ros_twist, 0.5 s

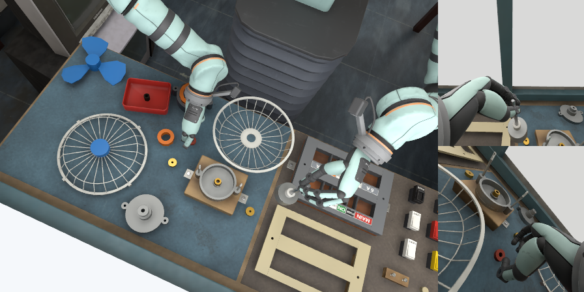R 424 -125 32, 0 0 -100, 100 -1 0, 18, tips 14 18 91, 14 61 91, 5 36 62. L 509 133 237, 25 -65 -72, -93 -36 -1, 0, tips 13 -33 104, 20 -44 105, 6 -47 105. Base. Camera 714 -15 756, -38 -5 -93, -38 92 11

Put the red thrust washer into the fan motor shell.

right_twist: {linear: {x: 0.004, y: -0.001, z: -0.042}, angular: {x: 0.00, y: 0.00, z: 0.00}}
right_gripper: {position: 0.018}
right_thumb: {thumb_x: 0.000, thumb_y: 0.000, thumb_z: 0.000}
right_index: {index_x: 0.000, index_y: 0.000, index_z: 0.000}
right_middle: {middle_x: 0.000, middle_y: 0.000, middle_z: 0.000}
left_twist: {linear: {x: 0.000, y: 0.000, z: 0.000}, angular: {x: 0.00, y: 0.00, z: 0.00}}
left_gripper: {position: 0.000}
left_thumb: {thumb_x: 0.000, thumb_y: 0.000, thumb_z: 0.000}
left_index: {index_x: 0.000, index_y: 0.000, index_z: 0.000}
left_middle: {middle_x: 0.000, middle_y: 0.000, middle_z: 0.000}
cmd_vel: {linear: {x: 0.000, y: 0.000}, angular: {z: 0.000}}
